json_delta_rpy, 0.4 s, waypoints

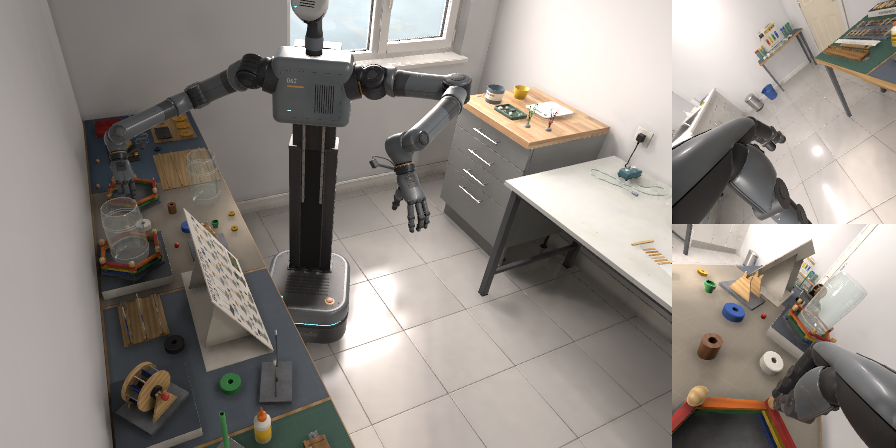R 282 -659 83, 6 2 -100, 90 43 6, 0, tips 16 41 123, 24 50 125, 6 49 124, -13 41 62. L 543 341 271, 0 1 -100, -87 -50 0, 96, tips 17 13 122, 29 -106 123, 6 -107 125, -18 -107 121. Base. Camera 1754 146 1143, -80 -1 -61, -6 100 6

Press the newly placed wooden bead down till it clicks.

{"right": {"position": {"x": 0.1, "y": -1.1, "z": 30.8}, "rotation": {"roll": 0.1, "pitch": 0.1, "yaw": -1.1}, "thumb": {"thumb_x": 1.8, "thumb_y": 8.0, "thumb_z": -2.9}, "index": {"index_x": 0.0, "index_y": -3.2, "index_z": -2.1}, "middle": {"middle_x": 0.0, "middle_y": -1.9, "middle_z": -1.0}, "ring": {"ring_x": 0.0, "ring_y": 0.0, "ring_z": 1.2}}, "left": {"position": {"x": 0.2, "y": -0.9, "z": 0.2}}}
